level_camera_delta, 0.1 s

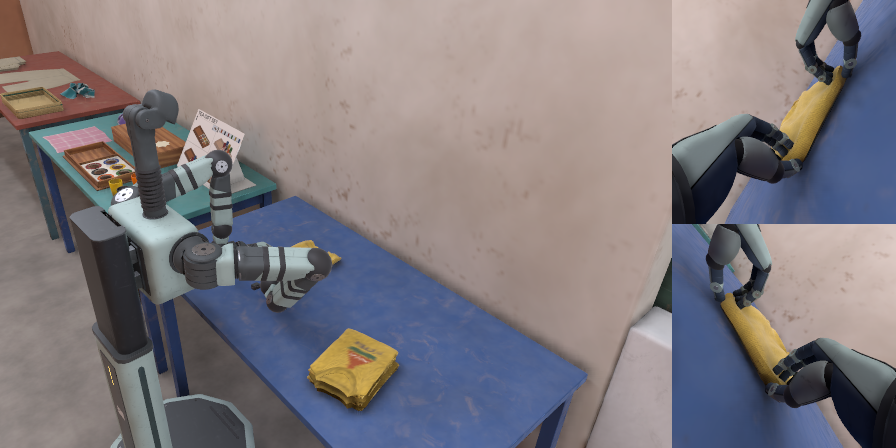R -120 1130 1538, 28 83 47, 28 -54 79, 12, tips 13 26 104, 18 51 106, 3 51 106, -10 50 102. L -217 1130 1635, 47 84 27, -80 54 -26, 15, tips 13 -26 105, 18 -53 105, 3 -54 105, -11 -51 103. Base. Camera 1151, 1 51 86, 100 -2 0

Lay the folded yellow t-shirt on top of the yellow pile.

R500500500500500500488t500504500i500493500m500494500r500494500 L500501500500500500492t500496499i500505500m500504500r500506499 B500500500
